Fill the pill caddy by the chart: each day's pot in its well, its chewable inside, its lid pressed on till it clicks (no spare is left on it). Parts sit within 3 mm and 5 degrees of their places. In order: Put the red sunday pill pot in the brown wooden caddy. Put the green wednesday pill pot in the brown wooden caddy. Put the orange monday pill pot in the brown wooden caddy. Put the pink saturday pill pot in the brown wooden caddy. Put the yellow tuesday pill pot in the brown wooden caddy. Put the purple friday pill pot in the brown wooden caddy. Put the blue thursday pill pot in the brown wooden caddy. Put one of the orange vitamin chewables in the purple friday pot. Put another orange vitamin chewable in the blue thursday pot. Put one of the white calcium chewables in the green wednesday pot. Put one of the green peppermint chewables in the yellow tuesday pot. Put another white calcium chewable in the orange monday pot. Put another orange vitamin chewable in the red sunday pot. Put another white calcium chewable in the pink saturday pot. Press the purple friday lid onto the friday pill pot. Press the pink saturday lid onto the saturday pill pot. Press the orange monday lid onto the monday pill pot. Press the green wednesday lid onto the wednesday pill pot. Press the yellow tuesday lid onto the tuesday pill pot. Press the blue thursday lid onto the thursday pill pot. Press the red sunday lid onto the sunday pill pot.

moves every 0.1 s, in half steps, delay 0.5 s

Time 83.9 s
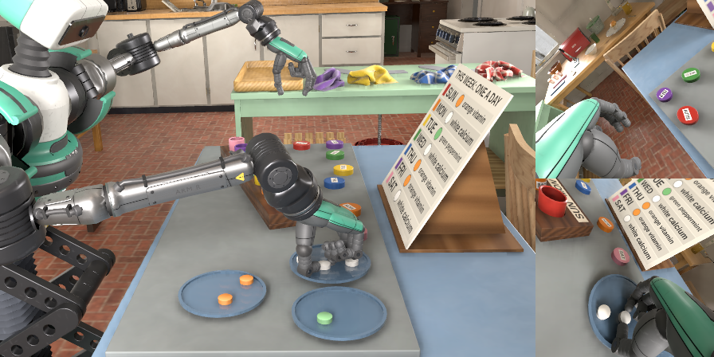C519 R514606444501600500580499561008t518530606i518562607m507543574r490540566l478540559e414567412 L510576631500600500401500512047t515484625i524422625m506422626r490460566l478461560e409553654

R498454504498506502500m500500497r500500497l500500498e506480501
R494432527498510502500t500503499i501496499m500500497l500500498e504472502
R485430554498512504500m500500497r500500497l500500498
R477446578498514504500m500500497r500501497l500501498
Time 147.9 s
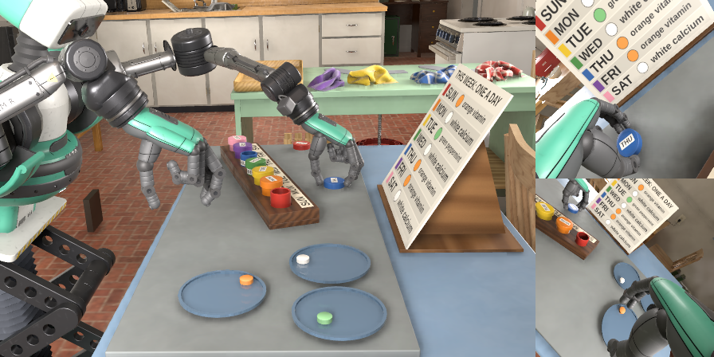C519 R463575443500600500598500521055t515511624i524582625m507582625r490540566l479539560e371561403 L526603534500600499401500512039t515481624i524427625m506426625r490460566l479461560e452547608

L498458500t502471491m499515495r500500497
L490420505t502470490i498517495m499517494r500500497l501500497e490464505
L465410517e478452526
L436428530m500516495r500500497
L415448541i498516496r500500497l500500498
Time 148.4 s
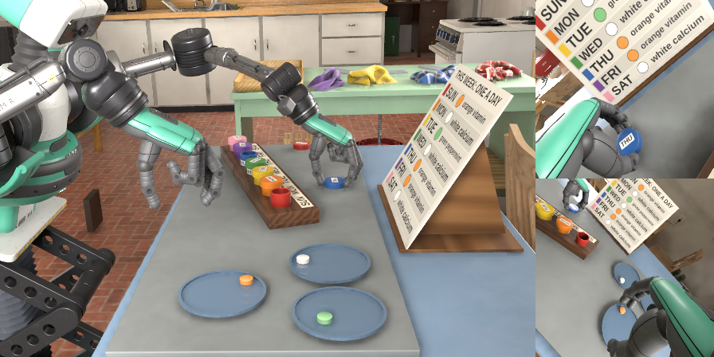C519 R463575443500600500598500521055t515511624i524582625m507582625r490540566l479539560e371561403 L526603535500600499401500512035t516478624i524428625m506427625r490460564l479461558e452547608

L404470548
L400484551
L400492549r499499498l500499498e448492569
L402494547
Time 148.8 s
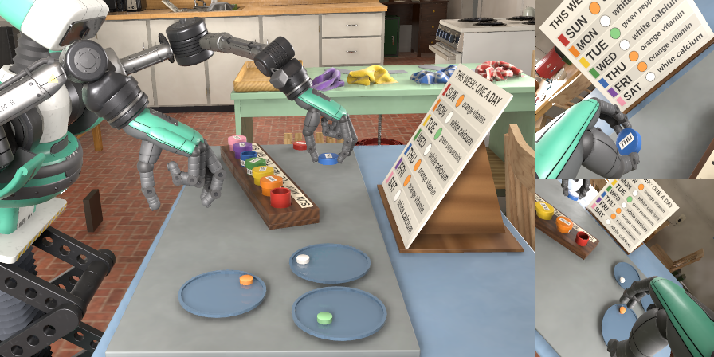C519 R463575443500600501598500521055t515511624i524582625m507582625r490540566l479539560e371561403 L522589537500600499401500512034t516478624i524429625m505428625r491460561l479461555e449542610

L407496544
L427504536
L452510524t501470490r500498499l500499499
L477508512
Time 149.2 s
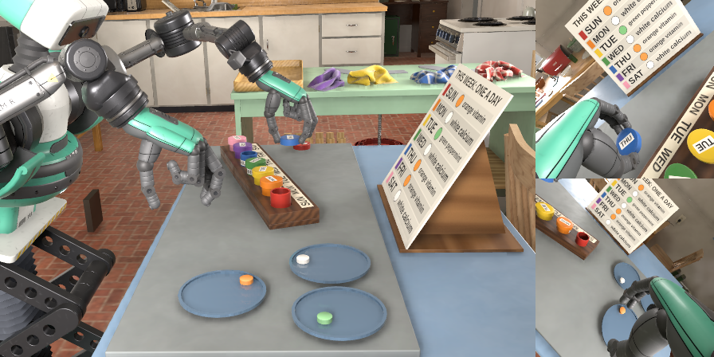C519 R463575443500600501598500521055t515511624i524582625m507582625r490540566l479539560e371561403 L502583546501600499401501512034t516478624i523429625m505428625r491460558l479461553e440538625

L492504503
hold
hold
L498516498486500503500
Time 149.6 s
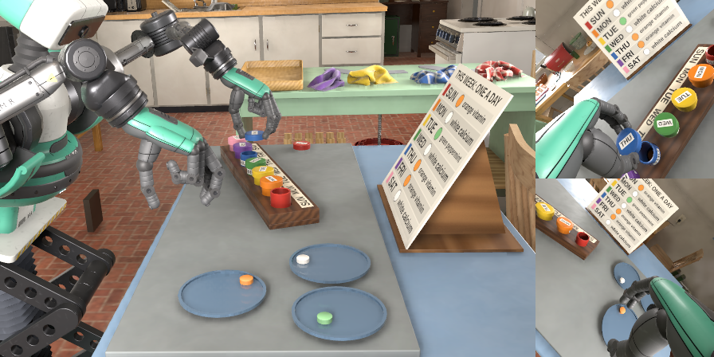C519 R463575443500600500598500521055t515511624i524582625m507582625r490540566l479539560e371561403 L485583555501600499401501512034t516478624i523429625m505428625r490459557l479460552e430539638

L496532496474500504500
L496534498470500505500
L498522500476500502500
L500510498486500501500
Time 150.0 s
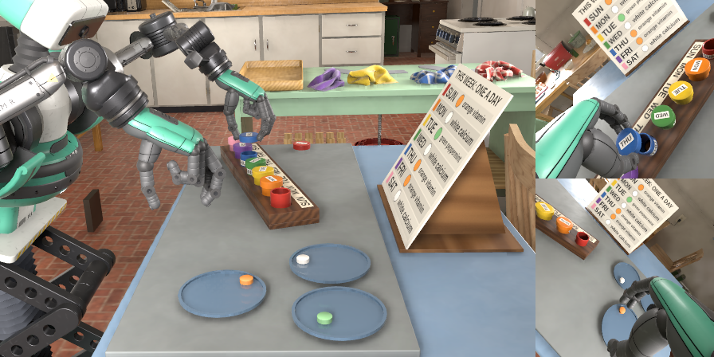C519 R463575443500600500598500521055t515511624i524582625m507582625r490540566l479539560e371561403 L483584555500600499401500512034t515478624i523429625m505428625r490458556l478459551e428540639

L497504494
L497500492
L499500494
L499502494510500497500
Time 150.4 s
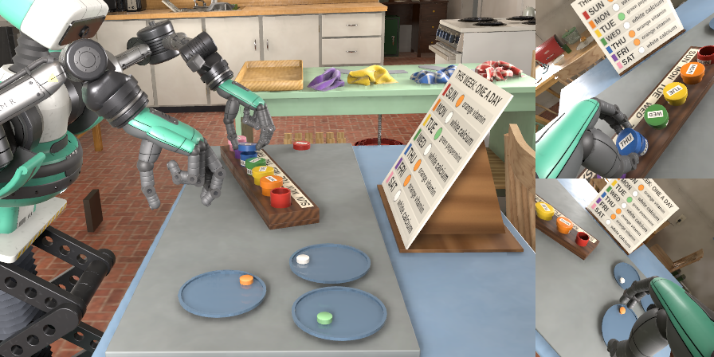C519 R463575443500600500598500521055t515511624i524582625m507582625r490540566l479539560e371561403 L483589554497599483401499512034t515478624i523429625m505428625r490458556l478459551e425545644

L500504496520500496500e520476478
L500506496528500496500
L500506496530500497500
L500504496520500498500
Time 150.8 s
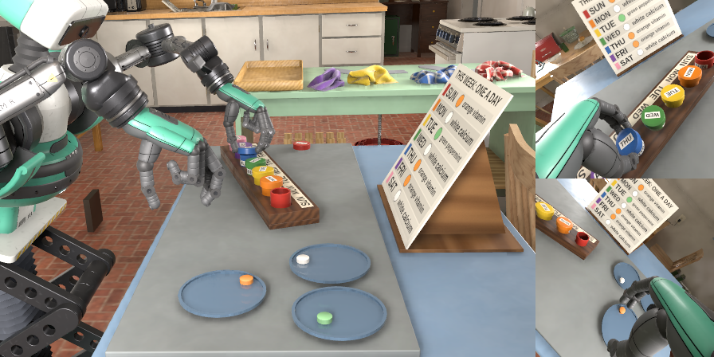C519 R463575443500600500598500521055t515511624i524582625m507582625r490540566l479539560e371561403 L482590553497598479401500512034t515478624i523429625m505428625r490458556l478459551e424547645

L500502500
hold
hold
hold
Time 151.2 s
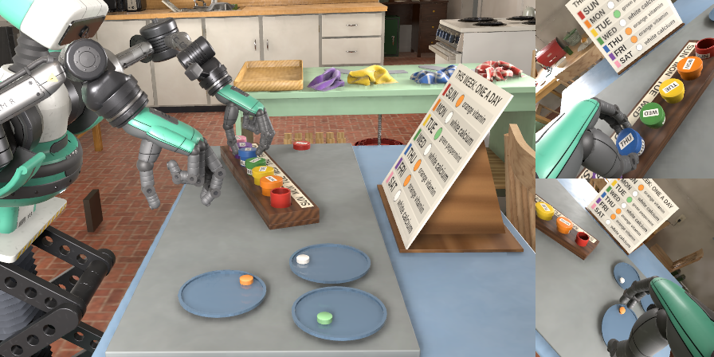C519 R463575443500600500598500521055t515511624i524582625m507582625r490540566l479539560e371561403 L483591553499600494401500512034t515478624i523429625m505428625r490458556l478459551e428543641

L502502500
L504504500
L504508500
L500512500
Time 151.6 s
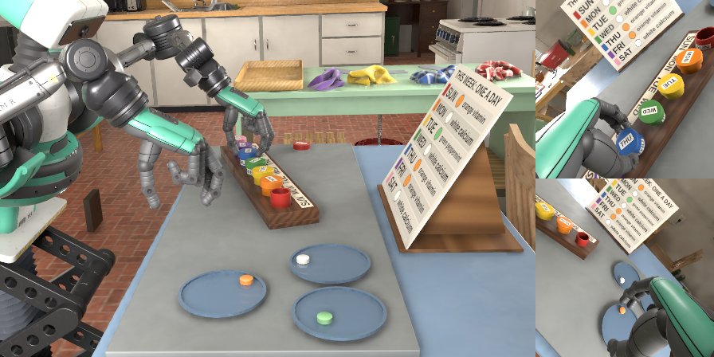C519 R463575443500600500598500521055t515511624i524582625m507582625r490540566l479539560e371561403 L483592553500600500401500512034t515478624i523429625m505428625r490458556l478459551e431541638

L498516500
L498518500
L500518500
hold
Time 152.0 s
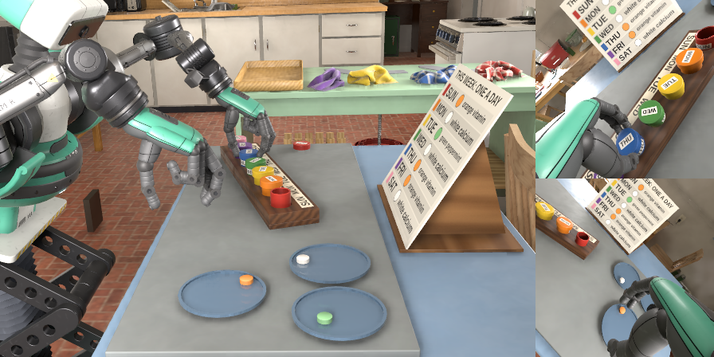C519 R463575443500600500598500521055t515511624i524582625m507582625r490540566l479539560e371561403 L483592553500600500401500512034t515478624i523429625m505428625r490458556l478459551e431542638

hold
L498506502t502476494i499511498m501511497
L498498502t500492498i500504499m500504499
L500498500t500501500i500499500m499500500
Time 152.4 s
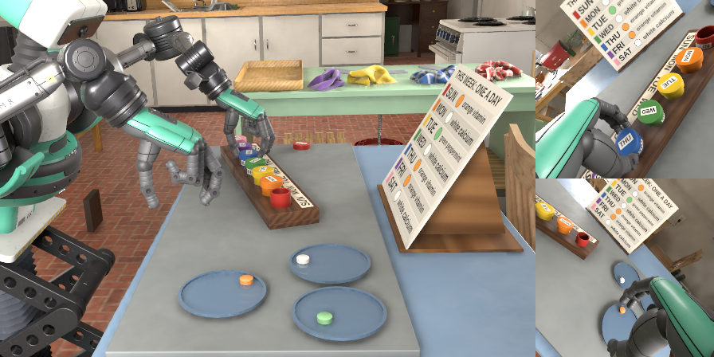C519 R463575443500600500598499521055t515511624i524582625m507582625r490540566l479539560e371561403 L483593553501600499401501512034t514478624i523429625m505429625r490458556l478459551e431542638

Lt500501500m499499500
L498500500t500501500i499498500m500498500
L498496502t500501500i500498500m500498500
L505480510t500506500i500494500m501494500r500501501l500501501
L514462523t501509500i500490500m501491500r500503503l501502503
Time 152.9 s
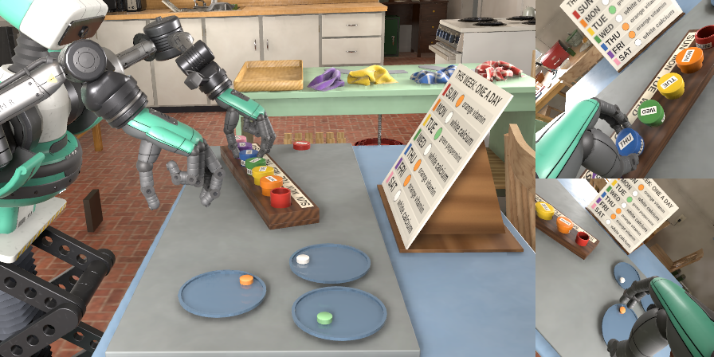C519 R463575443500600500598500521055t515511624i524582625m507582625r490540566l479539560e371561403 L483593553500600500401500512034t514478624i524429625m506428625r490458556l478459551e431542638

L533464551t501507500i500492500m501493500r500502506l500501505e470498525
L549476580t501503500i500496500l500501504
L557488597l500500502
L559496599r500500502l500500503
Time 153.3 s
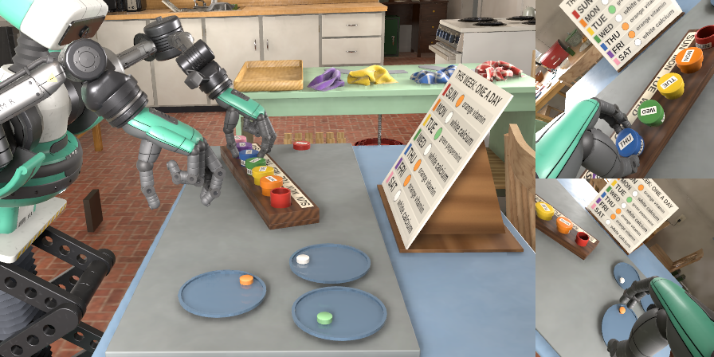C519 R463575443500600500598500521055t515511624i524582625m507582625r490540566l479539560e371561403 L483593553500600500401500512039t514481624i523427625m505426625r490458556l478459551e431542638

L559500599r500500502
L559502597r500500502
L559504597r500500502l501500502e479514514
L556510595r500500502e485512511
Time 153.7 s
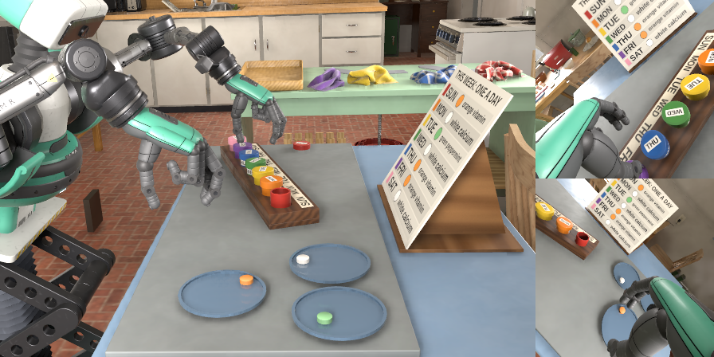C519 R463575443500600501598500521055t515511624i524582625m507582625r490540566l479539560e371561403 L489586562500600500401500512055t515489624i523418625m506418625r490460561l478460555e426543642

L552526588r500500502e491514509
L543544575e495516506
L526552544
L509550515
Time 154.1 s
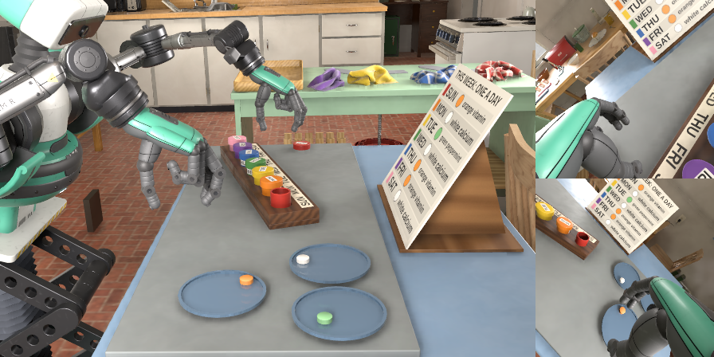C519 R463575443500600500598500521055t515511624i524582625m507582625r490540566l479539560e371561403 L502586583499600499401500512055t515489624i523418625m506418625r490460564l478461558e419548648

L500530502
hold
hold
hold
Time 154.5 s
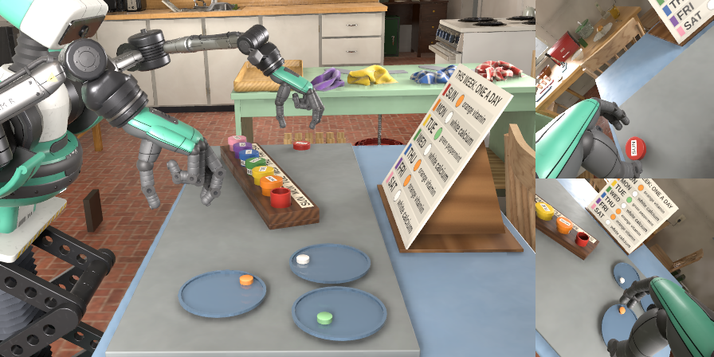C519 R463575443500600500598500521055t515511624i524582625m507582625r490540566l479539560e371561403 L512591601499600499401500512055t515489624i523418625m506418625r490460566l479461559e417551650

L500516498t500497500i500503500m500502500
L502530500t500495500i500505500m500505500
L500530500t500495500
L500514500t500495500i500505500m500505500
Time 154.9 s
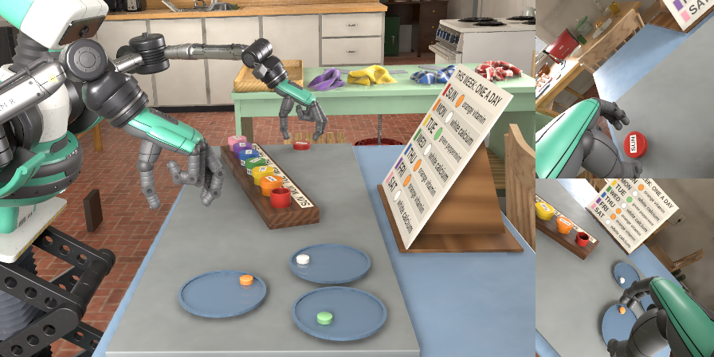C519 R463575443500600500598500521055t515511624i524582625m507582625r490540566l479539560e371561403 L514598603500600500401500512055t515489624i523418625m506418625r490460566l479461559e416553651

L500504500t500496500i500505500m500505500
L500500500t500496500
Lt500496500i500504500m501504500
Lt500496500i500504500m501504500
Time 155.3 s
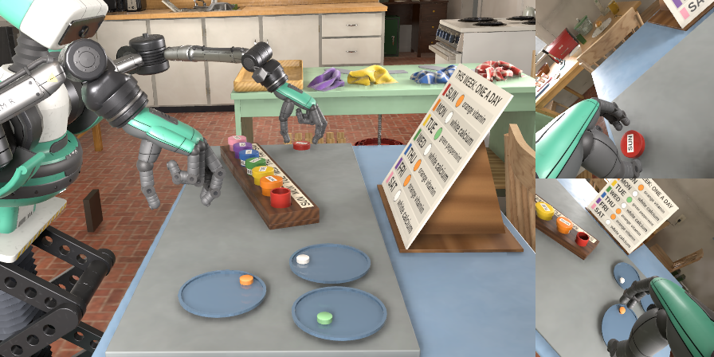C519 R463575443500600500598500521055t515511624i524582625m507582625r490540566l479539560e371561403 L514601603500600500401500512051t515486624i523420625m506420625r490460566l479461559e417554651

Lt500501500m500505500
Lt500494499i500501500m500502499
Lt501482496i499506499m499507498r500499498l500500498
L498496500t502469491i499511497m499511495r500500497
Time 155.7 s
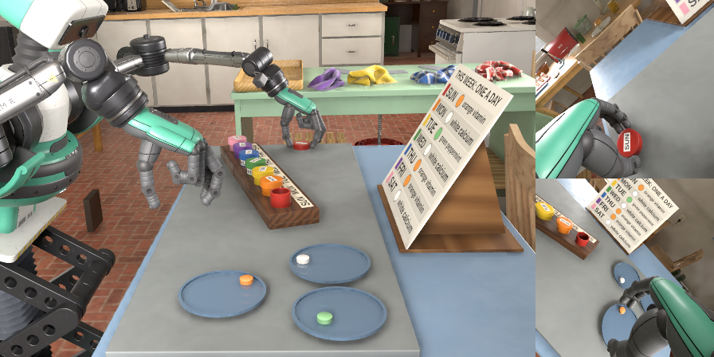C519 R463575443500600500598500521055t515511624i524582625m507582625r490540566l479539560e371561403 L514603603500600500401500512040t515482624i523426625m506426625r490460566l479461559e417555651

L500474500t503468490i499514496m499514495l501500497
L500448496i498516496m500516495r500500497
L498424476t502473493i498514497m500515496r500500497l501499498
L494416450500502500500t502479495i498511498m500512497l500500498e519468486
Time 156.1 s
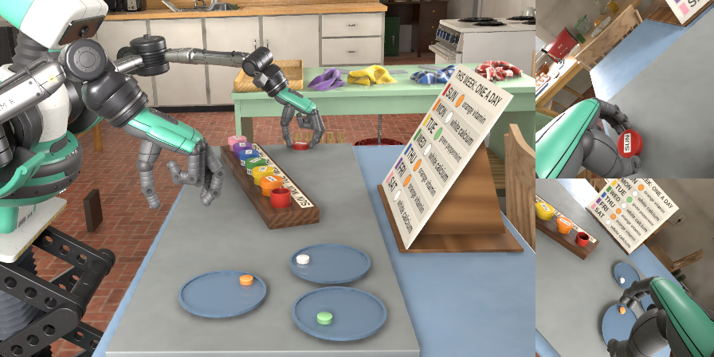C519 R463575443500600500598500521055t515511624i524582625m507582625r490540566l479539560e371561403 L514603603500600500401500512038t515482625i524429625m506429625r490460566l479461559e417554651

Re504502500 L489434419r500500497l500500498e530462475
L485458399500502502500m500511496l500500498
L484484387500502502500r500499497l500499498
L484488385500504500500t502475493i499512497m500512496l500499498
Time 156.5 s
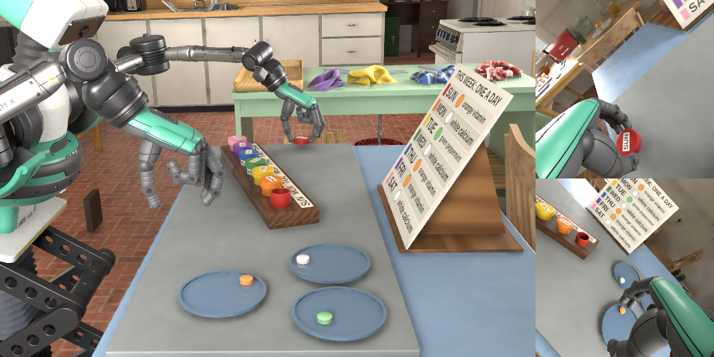C519 R463575443500600500598500521055t515511624i524582625m507582625r490540566l479539560e371561403 L514598603500600500401500512034t515478624i524429625m505428625r490460563l479461557e417554651

L482496383t502471491i499513496m500514495r500499498l500499498e548472452
L482494385t502469490i498515496m500515494e547468446
L484494383500502500500t502476494i498511497m500511496r499499498l500499498e547472442
L484498385500504500500l500499499e548474432
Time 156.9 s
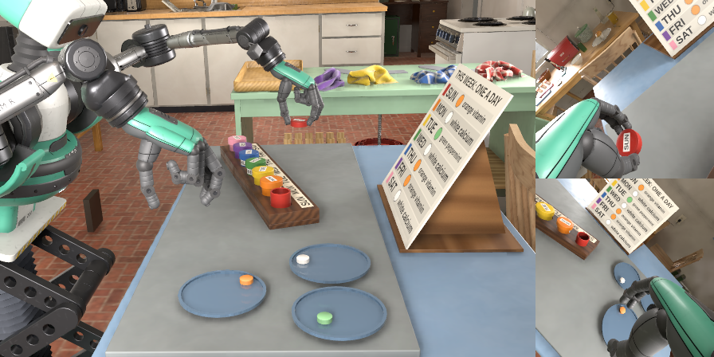C519 R463575443500600500598500521055t515511624i524582625m507582625r490540566l479539560e371561403 L512585588500600500401500513035t515479624i523429625m506429625r490460560l479460554e422547646

L484498385t502478495i499510498r499499499
L484496385498502500500r500498500
L482494383498504498500
L482496385e535482413
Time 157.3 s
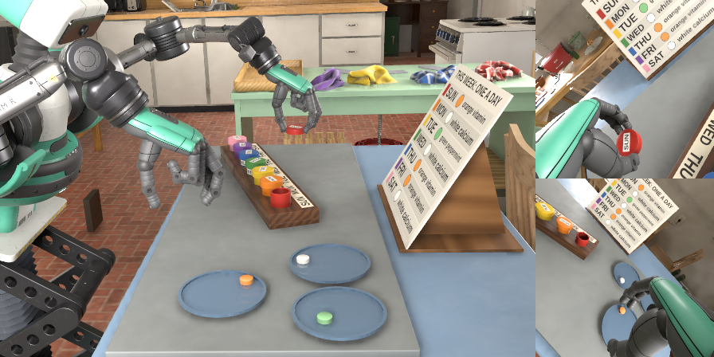C519 R463575443500600500598500521055t515511624i524582625m507582625r490540566l479539560e371561403 L508583564500600500401500515034t515479624i524430625m506429625r490459557l478459552e432541636

L482496385e528480407
L484494385500502500500e524484402
L484496387e518492406
L485498395498502500500e512496409
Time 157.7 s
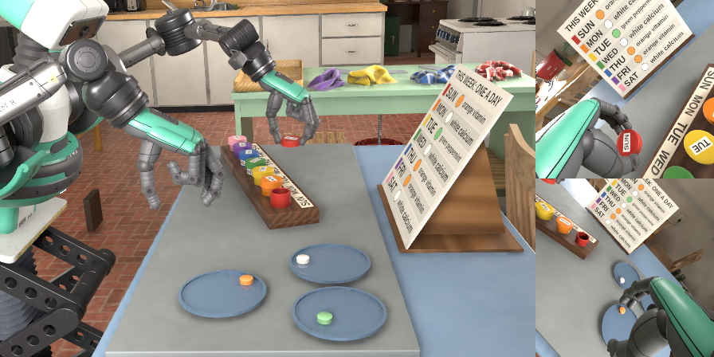C519 R463575443500600500598500521055t515511624i524582625m507582625r490540566l479539560e371562403 L505583540499600500401499517035t515479624i524430625m506429625r490458556l478458551e442537621

L487506419498502498500t501474493i498512497m500512496
L491512447t502471491i498513496m500513495
L498506474t501477494i498510497m500510496
hold
